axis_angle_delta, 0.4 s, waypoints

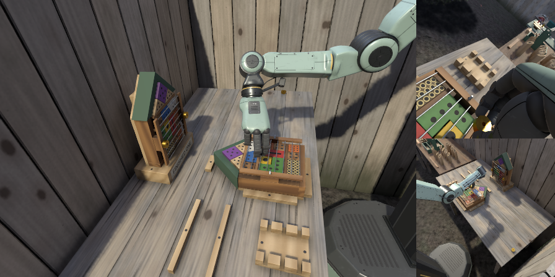R 651 146 142, 0 2 -100, -4 100 2, 18, tips 19 38 148, 31 75 149, 9 75 148, -14 51 67. Base. Camera 698 751 637, 15 -79 -59, -99 -11 -10

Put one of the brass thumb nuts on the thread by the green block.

position: -1.9 4.5 -0.2; rotation: -0.01 0.02 1.00 26.0; gripper: 0.3; thumb: 0.3 1.2 -0.3; index: -0.1 -0.7 -0.2; middle: 0.0 -0.5 -0.2; ring: 0.0 -0.1 0.1
base: 0.0 0.0 0.0
